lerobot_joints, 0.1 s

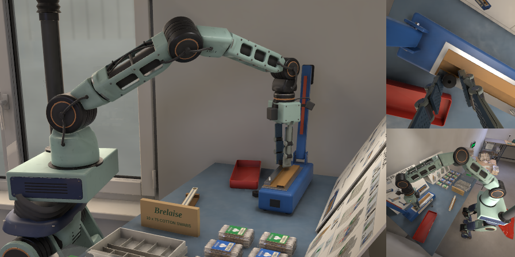R joints 3 54 43 67 -36 70 -168, 618 208 99, 1 0 -100, 45 -89 1, 33. Torso joints 364. Base. Camera 512 -1081 463, -13 97 -20, 99 13 -1
{"j1.pos": 2.5, "j2.pos": 54.4, "j3.pos": 42.8, "j4.pos": 67.4, "j5.pos": -36.3, "j6.pos": 70.4, "j7.pos": -167.6, "grip.pos": 24, "t1.pos": 363.9, "forward.pos": 0.0, "left.pos": 0.0, "turn_left.pos": 0.0}

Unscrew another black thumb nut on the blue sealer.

{"j1.pos": 1.7, "j2.pos": 54.0, "j3.pos": 41.3, "j4.pos": 67.2, "j5.pos": -35.1, "j6.pos": 70.1, "j7.pos": -161.3, "grip.pos": 28, "t1.pos": 363.9, "forward.pos": -0.2, "left.pos": -0.1, "turn_left.pos": 0.0}
